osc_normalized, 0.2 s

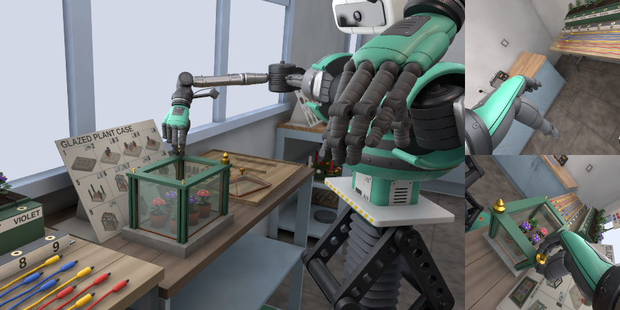R 435 -399 209, -1 -1 -100, 30 95 -1, 17, tips 15 31 124, 24 64 125, 6 64 124, -10 40 62, -21 40 56. L 299 484 451, 0 1 -100, -91 -42 0, 96, tips 15 12 123, 21 -106 124, 4 -106 125, -13 -107 122, -28 -104 102. Base. Camera 528 887 550, -19 -95 -26, -98 18 5

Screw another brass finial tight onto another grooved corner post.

[-0.002, 0.002, 0.003, -0.004, 0.000, -0.616, 0.94, 0.001, 0.017, -0.007, -0.004, -0.012, -0.004, 0.000, -0.008, -0.002, 0.000, -0.001, -0.011, -0.003, 0.000, -0.010, 0.000, 0.000, 0.000, 0.000, 0.000, 0.000, -1.00, 0.000, 0.000, 0.000, 0.000, 0.000, 0.000, 0.000, 0.000, 0.000, 0.000, 0.000, 0.000, 0.000, 0.000, 0.000, 0.000, 0.000, 0.000]
